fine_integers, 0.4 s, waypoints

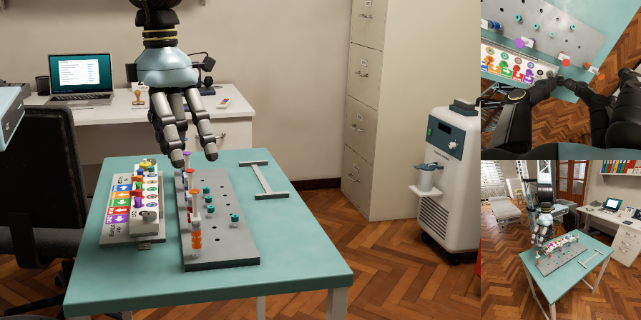R 501 -376 192, 2 -7 -100, 24 -97 7, 12, tips 0 -19 176, 30 109 169, 0 16 178, -30 108 169. Camera 395 -1228 466, 25 91 -34, 96 -27 -1
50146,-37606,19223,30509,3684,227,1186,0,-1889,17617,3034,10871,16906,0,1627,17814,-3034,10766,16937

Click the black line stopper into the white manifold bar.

46723,-34504,16489,30238,-5718,-114,0,0,-1518,17510,3034,10835,16929,0,1015,17647,-3034,10772,16931
